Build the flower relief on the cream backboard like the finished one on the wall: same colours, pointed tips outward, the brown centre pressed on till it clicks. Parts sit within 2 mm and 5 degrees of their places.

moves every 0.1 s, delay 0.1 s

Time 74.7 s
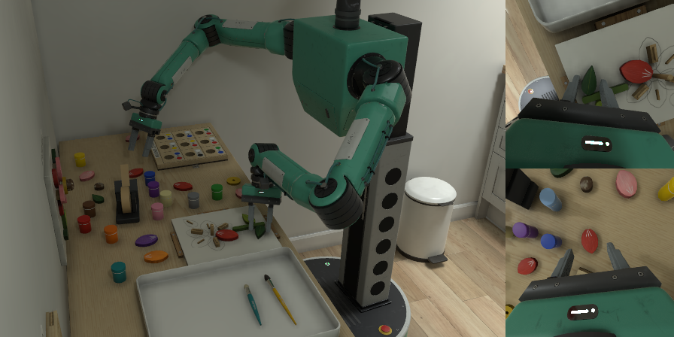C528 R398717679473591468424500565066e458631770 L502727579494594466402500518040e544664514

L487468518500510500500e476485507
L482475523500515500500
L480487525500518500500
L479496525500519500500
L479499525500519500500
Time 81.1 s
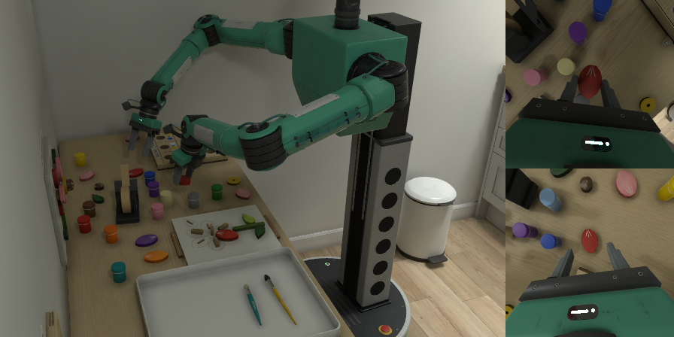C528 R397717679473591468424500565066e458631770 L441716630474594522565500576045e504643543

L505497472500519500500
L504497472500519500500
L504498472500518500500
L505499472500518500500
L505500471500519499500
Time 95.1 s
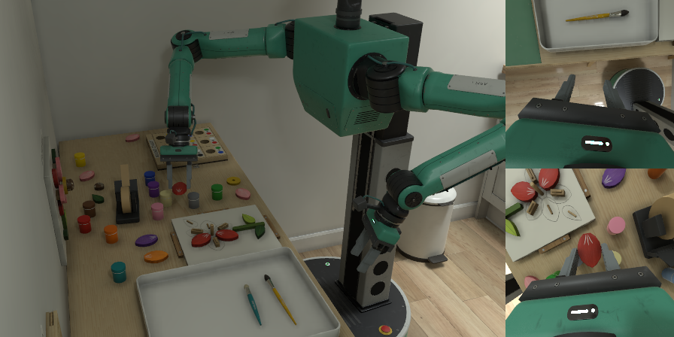C528 R443716614502591458400500495045e439635725 L559706513458591498494500600056e663613532

R534500458500486500500e497504456
R533505459500488500500e500509454
R530511462500491500500e503512456
R521518473499494500500e504514469
R512521486e504514482
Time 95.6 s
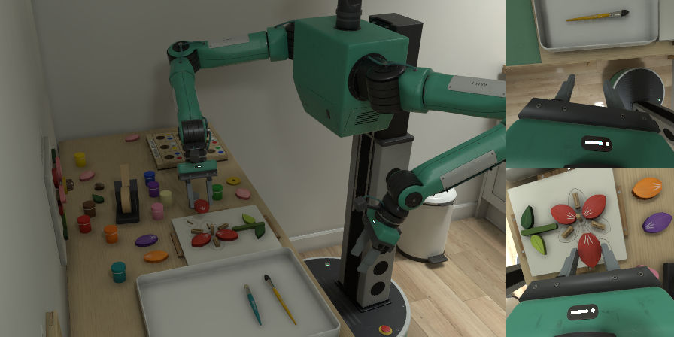C528 R461719592512591460404500472045e439639701 L559706513458591498494500600056e663613532

R505517496e503513492
R502510500
R500504501
hold
hold
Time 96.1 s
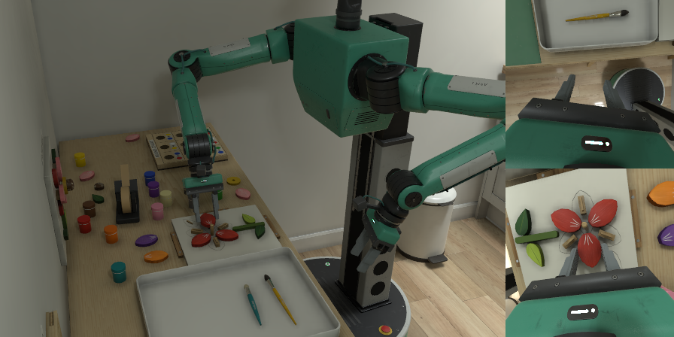C528 R464726588513591460405500470045e441644696 L559706513458591498494500600056e663613532

hold
hold
hold
R500499502
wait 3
R501502501501500500500
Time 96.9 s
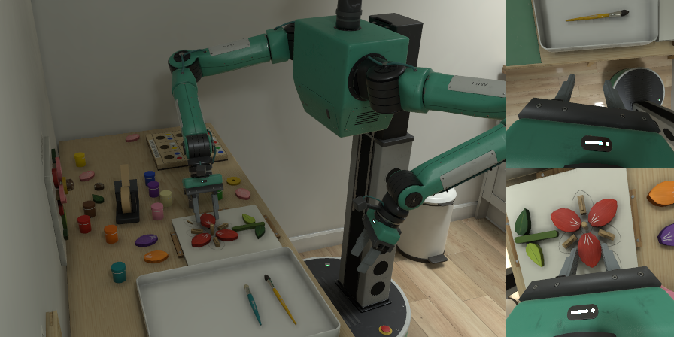C528 R464726588513591460405500470045e441644696 L559706513458591498494500600056e663613532

R502506500
R502506500
R501503500
R500502501
R500503501
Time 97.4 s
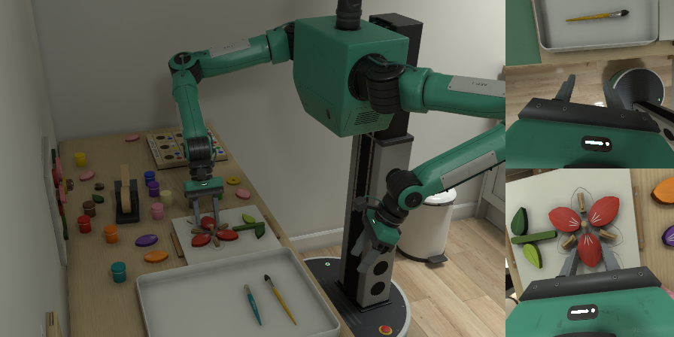C528 R464729588513591461405500470045e441645695 L559706513458591498494500600056e663613532

R500503501
R501502501
hold
hold
hold
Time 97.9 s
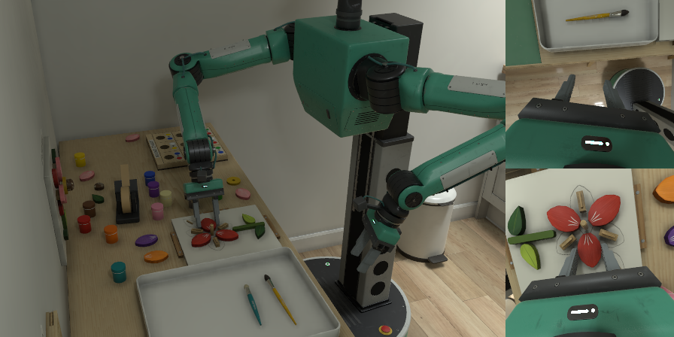C528 R464730588513591460405500470045e442646695 L559706513458591498494500600056e663613532

hold
hold
R500499501500500500511
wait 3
R501495502
R501487502
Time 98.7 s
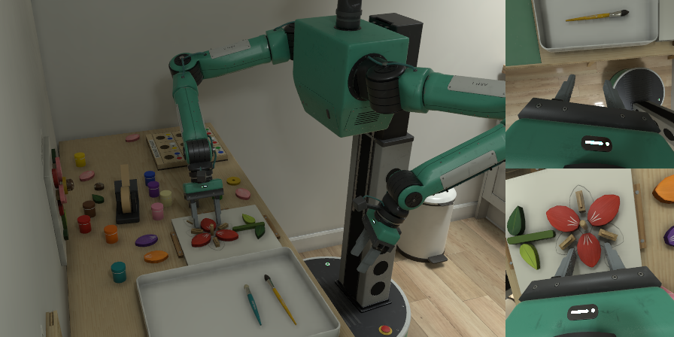C528 R464730588513591461405500470056e442646695 L559706513458591498494500600056e663613532

R504477508500499500510
R509467518501498501500
R515470531502497501500
R520482541502495501500e496483530
R523494548502495500500e498489534
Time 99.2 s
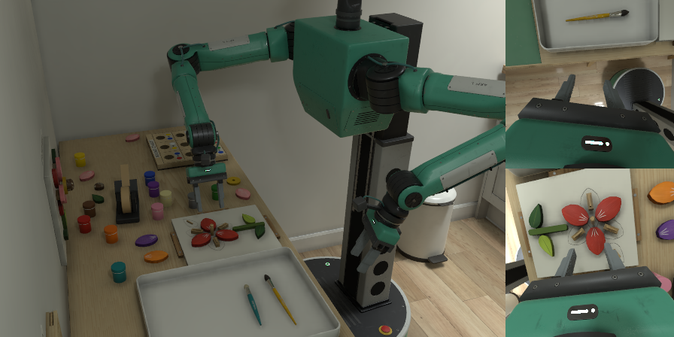C528 R467718595513592462406500467056e439639701 L559706513458591498494500600056e663613532

R524498551502495500500e500492535
R525500551502494501500
R525500550502494501500
R525502550503495501500
R524502550503495501500
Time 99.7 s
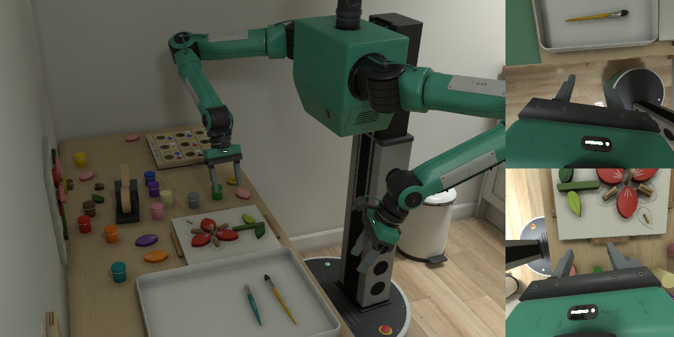C528 R479717621515593466409499458066e439635721 L559706513458591498494500600056e663613532

R521505544502496500500e507500530
R516509533e506502524
R510511521
R504510510
R502506504
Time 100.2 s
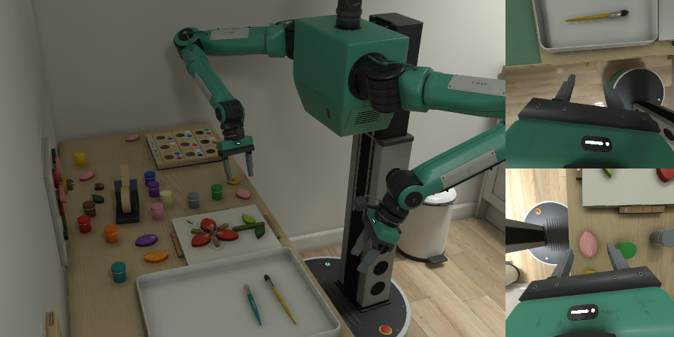C528 R488720641516594469411500453066e442636736 L559706513458591498494500600056e663613532

hold
R501500501
hold
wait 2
R501505498
R503512496
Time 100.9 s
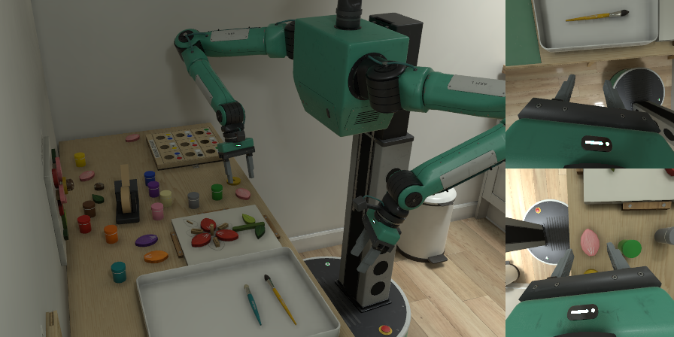C528 R488722642516594470411500453066e442637736 L559706513458591498494500600056e663613532

R504519494
R505523493
R505520494
R503514496e499508490
R502507498e499503494
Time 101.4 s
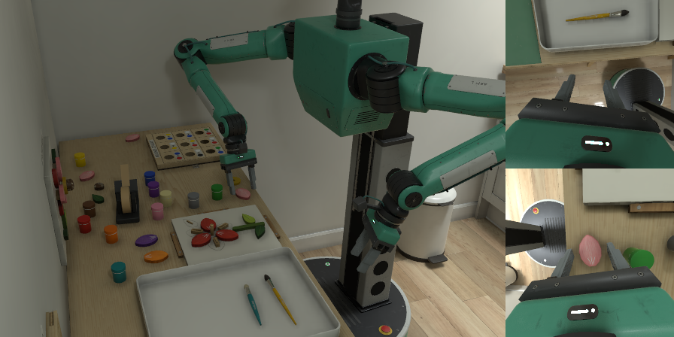C528 R490732638516594470412500453066e442645731 L559706513458591498494500600056e663613532

R501503499
R501501501
hold
R500500501
R500500501500500500460
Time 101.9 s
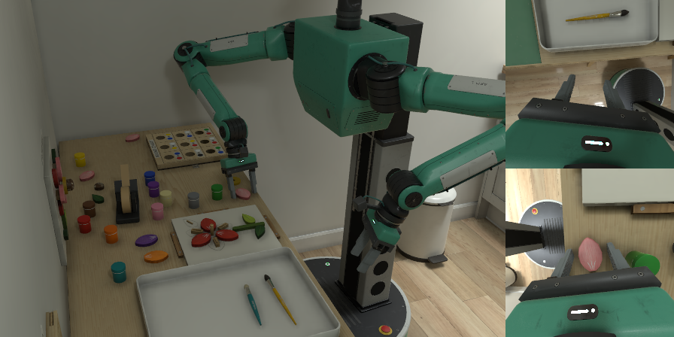C528 R491734637516594470411500453066e442646729 L559706513458591498494500600056e663613532

R500500501500500500460
R500500501500500501460
R501500501500500501490
R501500501500500500490
R501500501500500500490
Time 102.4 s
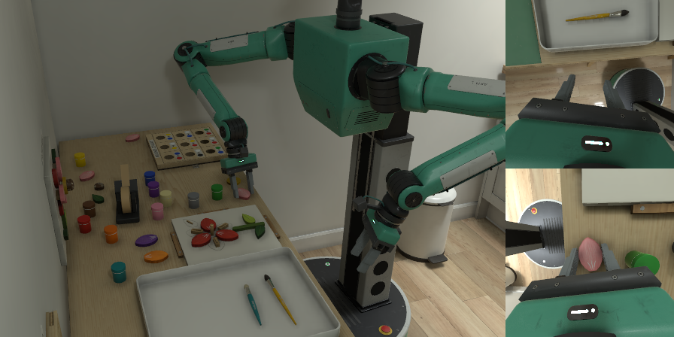C528 R490734637516594470411500453045e442646729 L559706513458591498494500600056e663613532

hold
hold
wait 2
R500491501
R500481501
R500466498
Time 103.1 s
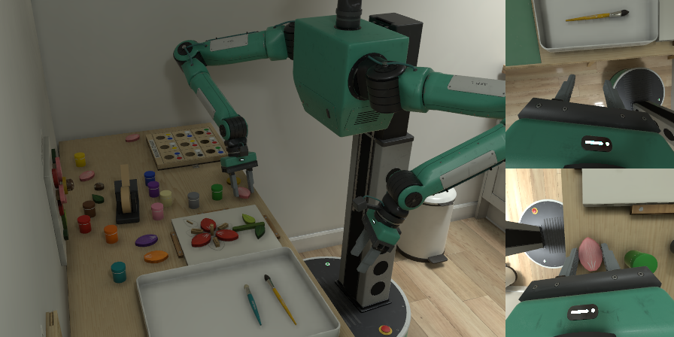C528 R490732637516594470411500454045e442645729 L559706513458591498494500600056e663613532

R499455492499501500500e495472496
R494459477500502500500
R489471461500503500500
R486485451500504500500
R485494447499504500500e496500454
